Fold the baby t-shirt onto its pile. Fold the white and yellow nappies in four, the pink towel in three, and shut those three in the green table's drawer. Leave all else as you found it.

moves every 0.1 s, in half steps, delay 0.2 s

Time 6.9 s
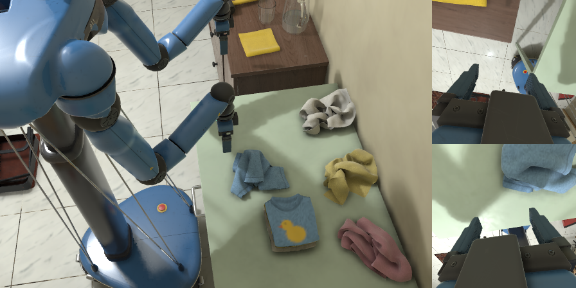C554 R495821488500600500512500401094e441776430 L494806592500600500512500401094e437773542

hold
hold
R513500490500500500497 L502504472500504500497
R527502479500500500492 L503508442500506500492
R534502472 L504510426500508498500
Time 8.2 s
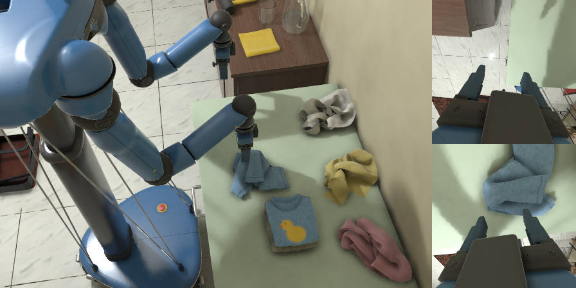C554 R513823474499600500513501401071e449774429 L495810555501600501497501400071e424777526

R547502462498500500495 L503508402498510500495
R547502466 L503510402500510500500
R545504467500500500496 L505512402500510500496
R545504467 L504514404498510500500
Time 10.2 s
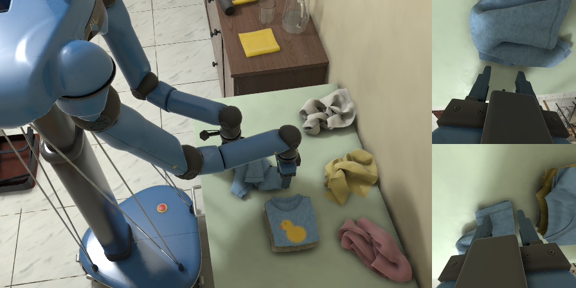C554 R544835454500600500513500401050e469767429 L501835473500600500477500403050e431776512

hold
hold
R500512500 L504510499
R502524500 L506522499
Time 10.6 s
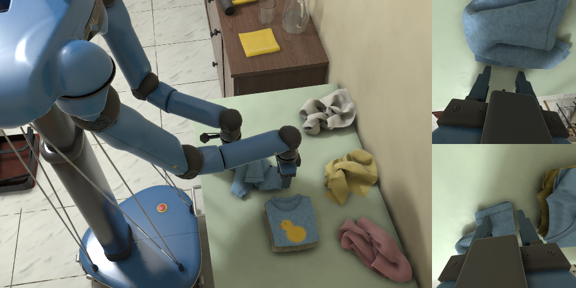C554 R544835454500600500513500401050e469767429 L500835473500600500476500403050e431776512

R502526500 L506526499
R502522500 L506524501
R502518500 L506518501
R502514500 L506514503
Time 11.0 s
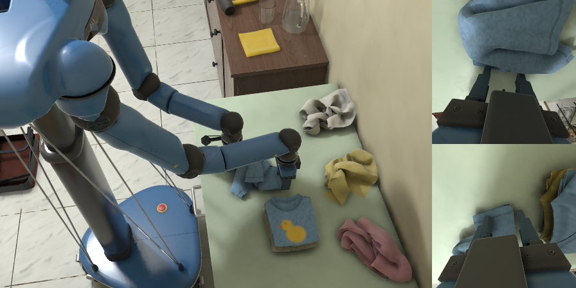C554 R544840454500600500513500401050e470766430 L502840473500600500476500403050e432776511

R500512500 L506512503
R498510500 L504508502
L502504500
hold
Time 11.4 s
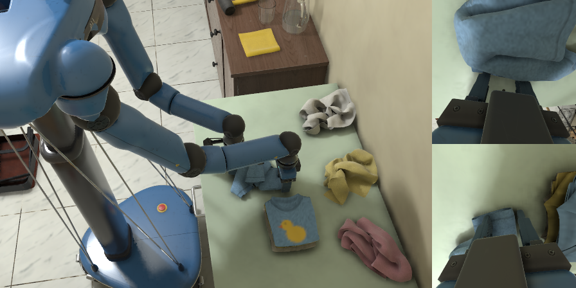C554 R545843455500600500513500401050e471765430 L503843473500600500476500403050e433775511

hold
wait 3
R500506500500500500497 L502502500500500500497
hold
hold
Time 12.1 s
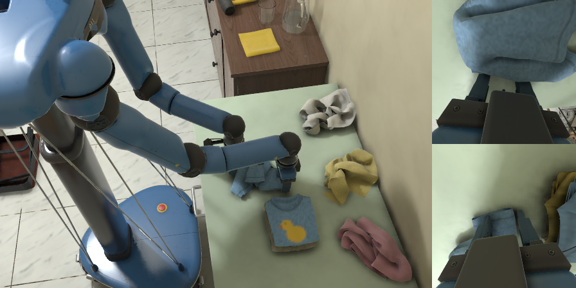C554 R545843455500600500513500401050e471765430 L503843473500600500476500403050e433775511

L500502500
hold
hold
R498506498498500500494 L500502500498500502494
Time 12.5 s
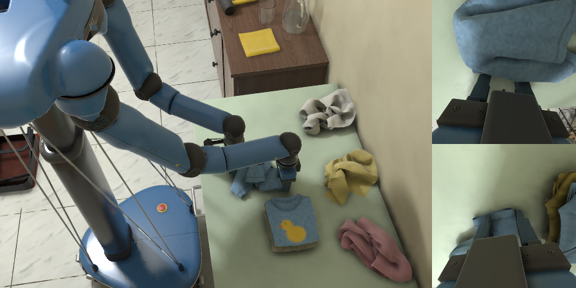C554 R545843455500600501513501401047e471765430 L503844473500600501476501403047e433775511

hold
L500502500500500500500
hold
hold
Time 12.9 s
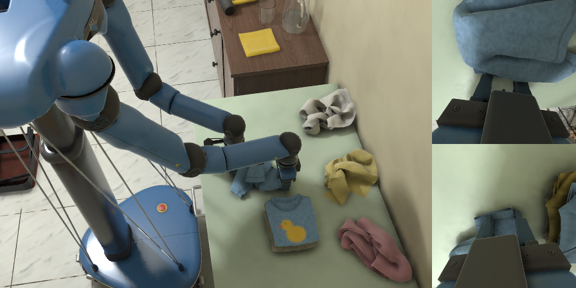C554 R545843455500600501513501401041e471765430 L503844473500600500476500403041e433775511

R498506498498500500490 L500502500500500500490
R498506498498500500490 L500502500500500500490
hold
hold
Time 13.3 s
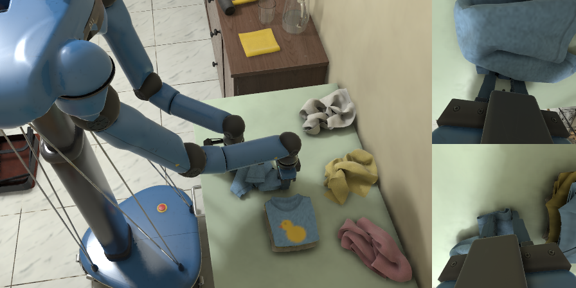C554 R545843455500600501513501401031e471765430 L503844474501600500476501403031e433775511

R499506496498500500490 L500502500500500502490
R499506496498500500490 L500502500500500502490
R498506498498500500490 L502502498500500500490
hold
L500502500
hold
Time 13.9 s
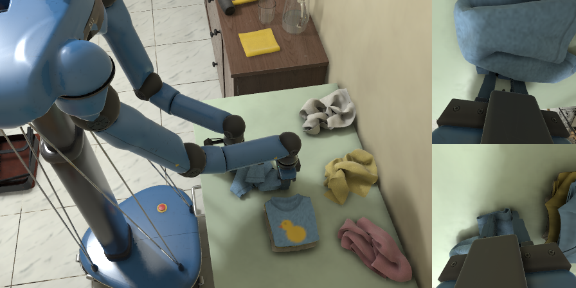C554 R545843455500600501513500401025e471765430 L503844473500600501476501403027e433775511

hold
R499506496500500500490 L500502500498500502490
R499506496500500500490 L500502500498500502490
R500506498498500500490
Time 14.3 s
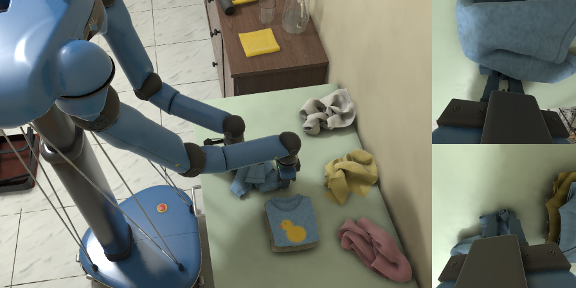C554 R545843455500600501513501401022e471765430 L503844474500600500476500403011e433775511

hold
hold
hold
L500502498500500500503
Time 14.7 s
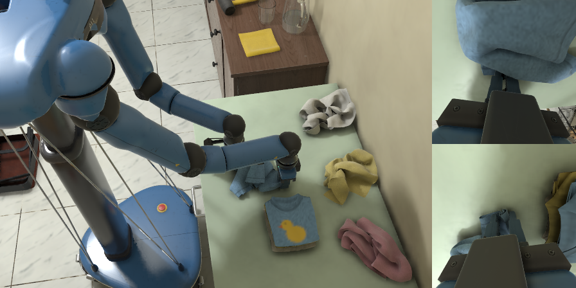C554 R545843455500600500513500401022e471765430 L503844474500600500476500403011e433775511

R499506496
L500502500500500500497
hold
R498506498500498500495 L500502500500500500493
hold
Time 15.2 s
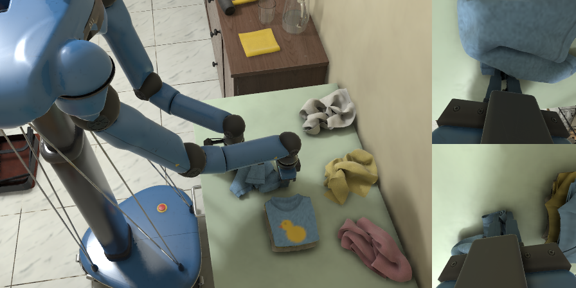C554 R545843455500600500513500401012e471765430 L503844473500600500476500403014e433775511

hold
hold
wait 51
R500484500498504502500 L501480504500502502500
R502462500498510502500 L501456508500506502500
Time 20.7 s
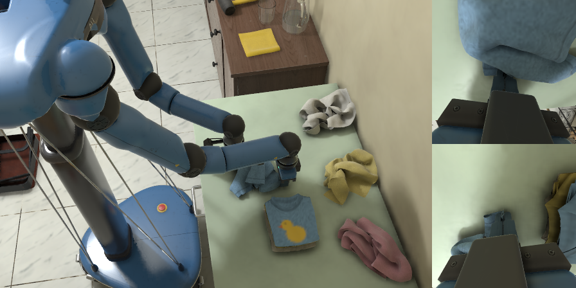C554 R545843455500600501513501401005e471765430 L503844473501600500476500403006e433775511

R504448502500512500495 L502444512500508500495
R501444504500512500500 L502444514500510500500
R501446506500514498500 L502448516500512498500
R503454506501516496500 L502454518502514496500
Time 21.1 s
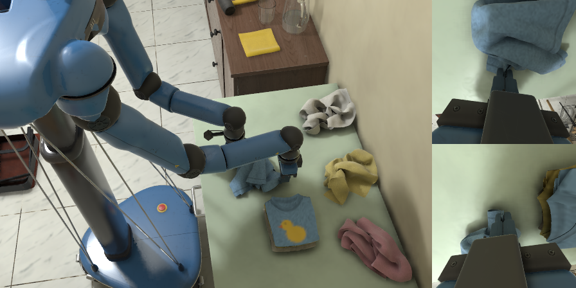C554 R545834455500600500506500400005e470766429 L504834475500600500472500404005e432776512

R503458506501520492500 L503458521503514492500
R503460506502522488500 L507460523501516490500
R503462506504522486500 L507462525504518486500
R503462506504522484500 L507462525504520484500
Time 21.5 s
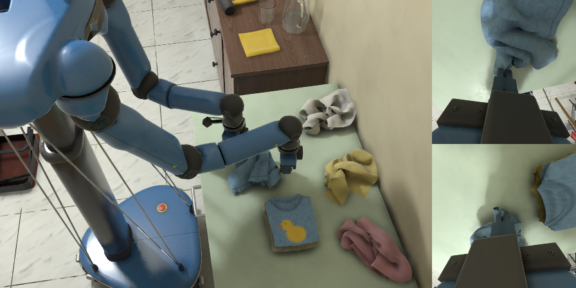C554 R546823457506600501491501400004e467767429 L505823480506600500460503408004e430776514

R503462508506524485500 L509460527504520482500
R505460509506526485500 L510460530506520483500
R505460509506526485500 L510460532508520483500
R503460508508526483500 L512460534508520485500
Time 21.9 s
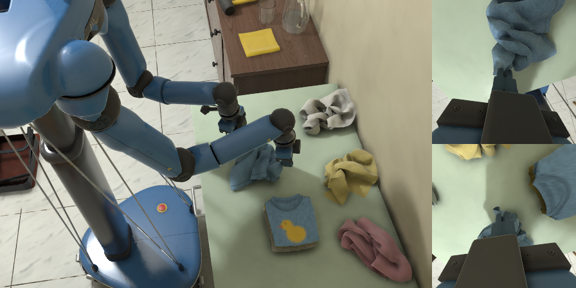C554 R547814458518598503473507404004e463770429 L506814487519598502448512416004e425777517

R503456510510526483500 L514458536508520485500
R501454510510526485500 L513454540508520485500
R499450510510528485500 L514452546510522485500
R496450512512528485500 L518450551510522485500
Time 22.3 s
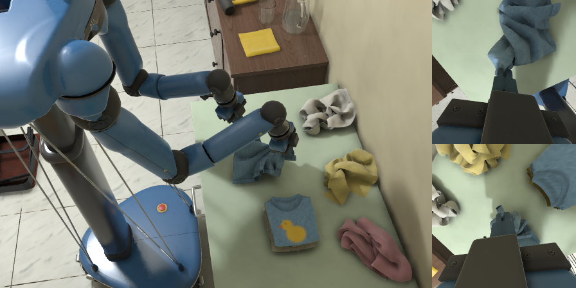C554 R548805460531595504457518412004e459771428 L509805495530595504438523425004e422778519

R496450514514528486500 L521448553512522483500
R496448512516528486500 L523448553512522483500
R494448511516528486500 L523448553512520483500
R494450511516528486500 L524450551514520486500
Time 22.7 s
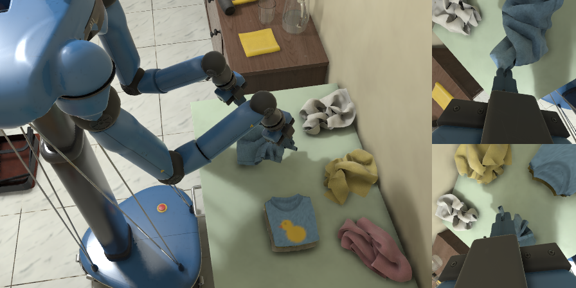C554 R547795463541591506443530423004e456772428 L513795505541591505430535438004e420778520

R495452509516528486500 L524450547514520486500
R493452509518526486500 L525452542514518486500
R493454507518524486500 L523454537514516486500
R495454505518522486500 L524454533514516486500
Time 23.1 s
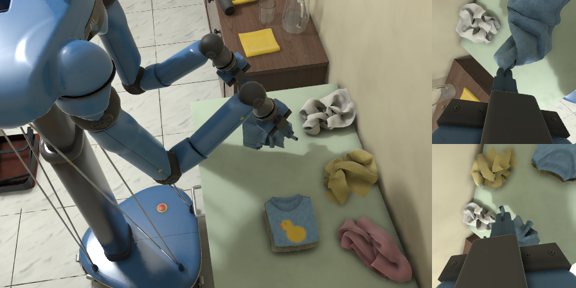C554 R545782465553584507432547444004e453773429 L519782517553585506426550454004e423778521

R493454505518522486500 L526452532516518484500
R491452505520522486500 L528452530516518484500
R492454503520522486500 L526454530516516486500
R492456503520520488500 L525454527516514488500
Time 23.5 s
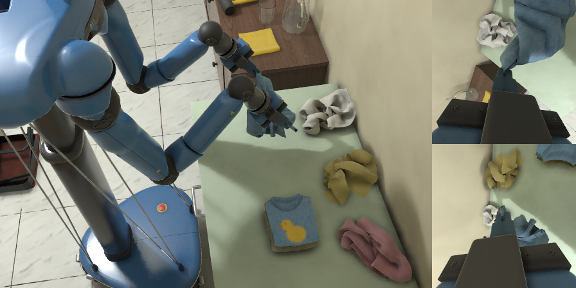C554 R544773466562578509430560461004e452774429 L524773523562578508427561469004e425777521

R492458503518518488500 L525456525514512488500
R494462503517518490500 L523462523514512488500
R494466503515514490500 L520468519513510490500
R494472501513512492500 L516472516511508491500
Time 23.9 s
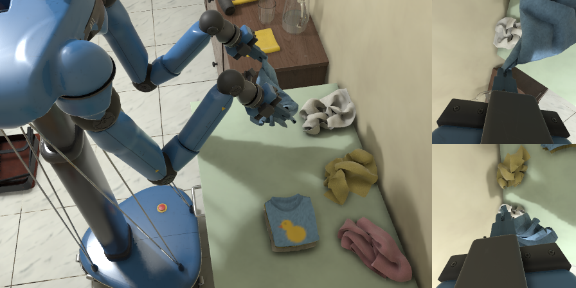C554 R542764467570571509431570481004e450774429 L530764529570571509431570483004e430777522

R496484499 L509484509
R500494500502502498500
L500498500
hold
